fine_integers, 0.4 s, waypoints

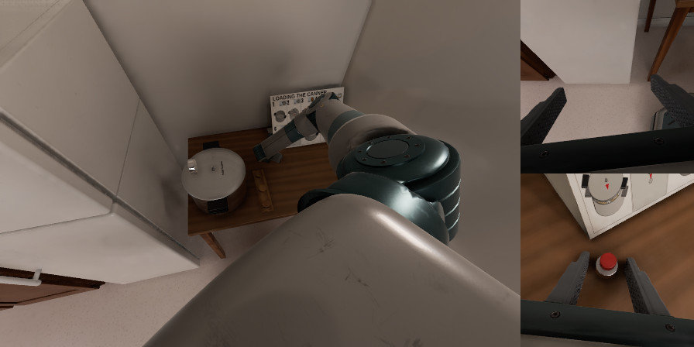R 545 -608 779, 19 -62 -77, -96 -29 0, 54. L 315 373 921, 61 -27 -75, -40 -92 0, 128. Base. Head -44 56. Camera 104 -51 1634, 40 -39 -83, -70 -71 0
54496,-60831,77875,21010,-15677,7682,5398,31476,37346,92074,27477,-5790,10510,12800,0,0,0,-7746,9739

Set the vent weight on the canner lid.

54504,-60804,77878,20941,-15822,7649,27,31473,37382,92035,27465,-5779,10509,12800,-4,-3,0,-7739,9737
